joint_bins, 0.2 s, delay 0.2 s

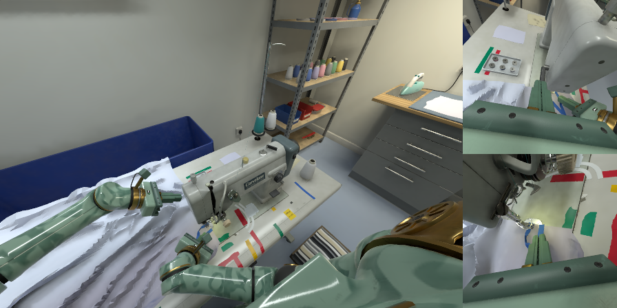R joints 14 -4 -56 79 -3 -115 154, 389 -63 21, 54 -50 -68, -80 -56 -23, 1. L joints 65 25 -84 74 -76 47 104, 505 -20 164, 1 -81 -58, -100 -5 5, 0. Torso joints 389. Base. Head -28 42. Camera 123 -39 673, 66 -35 -67, -47 -88 0

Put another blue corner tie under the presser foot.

133 126 130 122 129 132 126 0 128 128 128 129 128 128 129 12 128 128 128 128 128 128
